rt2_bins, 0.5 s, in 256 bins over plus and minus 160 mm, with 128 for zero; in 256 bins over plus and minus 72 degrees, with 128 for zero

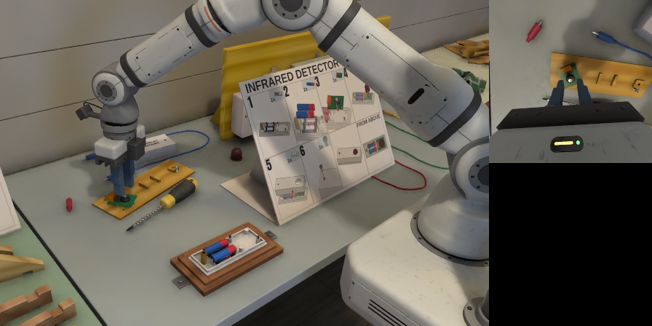R 603 359 48, -1 0 -100, 45 -89 -1, 25. Base. Camera -181 774 631, 62 -60 -51, -66 -74 6

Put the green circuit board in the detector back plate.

0 128 128 126 128 128 128 197 128 128 128
